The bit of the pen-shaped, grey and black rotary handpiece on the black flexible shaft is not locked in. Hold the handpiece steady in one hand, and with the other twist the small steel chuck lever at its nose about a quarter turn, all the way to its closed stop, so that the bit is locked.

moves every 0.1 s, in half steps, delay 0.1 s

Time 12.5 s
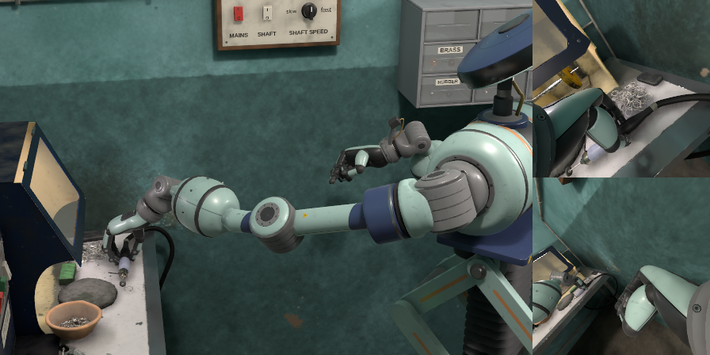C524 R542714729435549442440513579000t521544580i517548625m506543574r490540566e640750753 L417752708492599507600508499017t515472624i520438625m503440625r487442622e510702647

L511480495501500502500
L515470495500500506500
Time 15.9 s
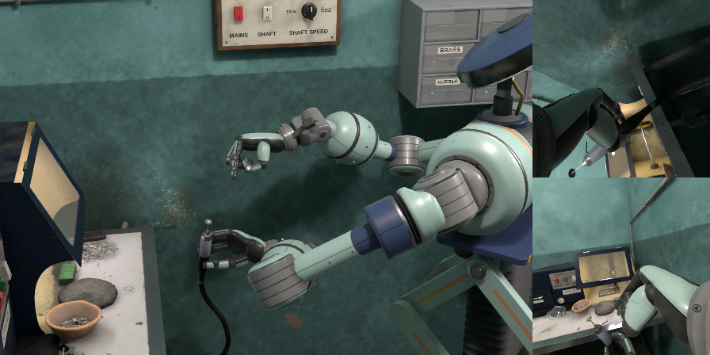C524 R481697698456567440410464526000t521544580i517548625m506543574r490540566e588706758 L467744686411505454545522414017t515472624i520438625m504440625r488442622e509714611

R451520475518480511500
R469546472510488507500
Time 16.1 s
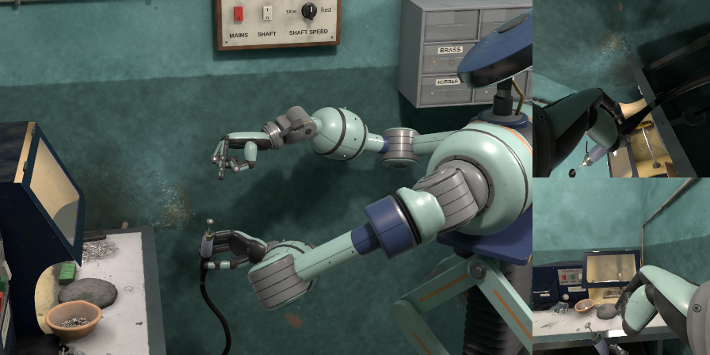C524 R474697695459570441410459514000t521544580i517548625m506543574r490540566e585702755 L467744685411503454545520413017t515472624i520438625m504440625r488442622e509714611

R486556473505494503500
R497550476
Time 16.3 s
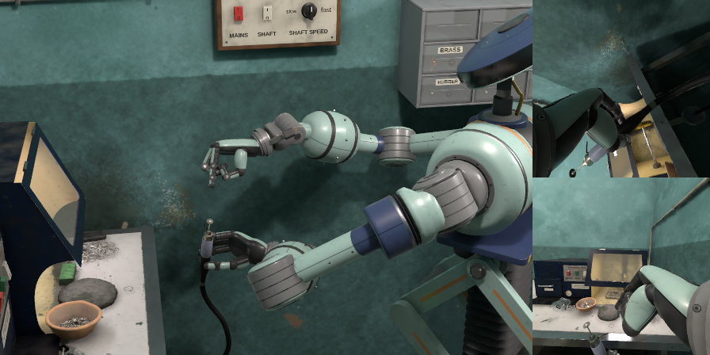C524 R471704692460571442410457509000t521544580i517548625m506543574r490540566e584704752 L467744685411503454545520413017t515472624i520438625m504440625r488442622e509714611

R501540481e497516484
R502532485e497508488 Lt497476491
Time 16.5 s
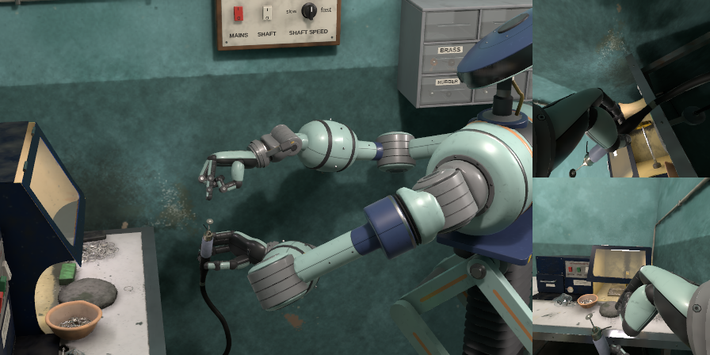C524 R470709690460571442410457509000t521544580i517548625m506543574r490540566e584706751 L467744685411503454545520413017t515472624i520438625m504440625r488442622e509714611

R503524489
R505516490
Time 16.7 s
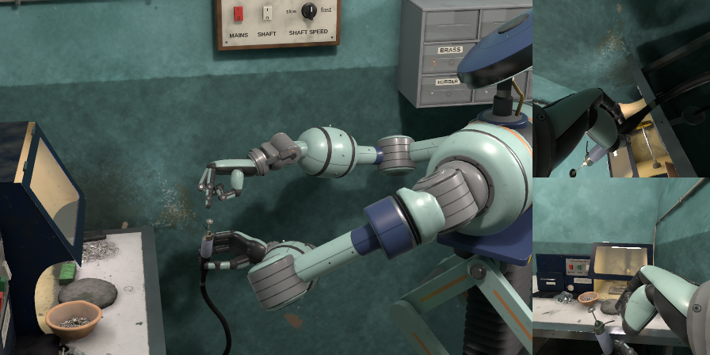C524 R470712689460571442410457509000t521544580i517548625m506543574r490540566e584707750 L467744685411504454545520413017t515472624i520439625m504440625r488442622e509714611

R507508494
hold
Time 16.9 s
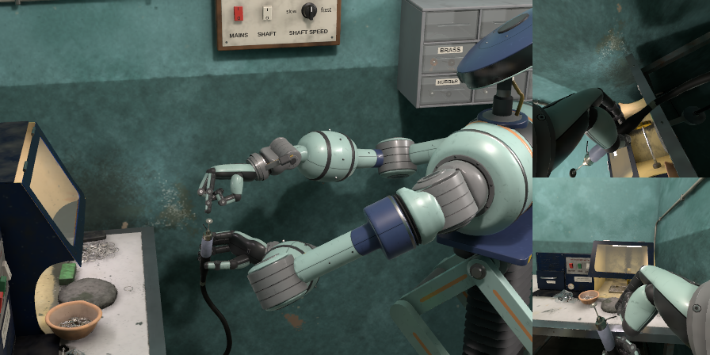C524 R470714689460571442410457509000t521544580i517548625m506543574r490540566e584708750 L467744685411504454545520413017t515472624i520439625m504440625r488442622e509714611

R505498496
hold
hold
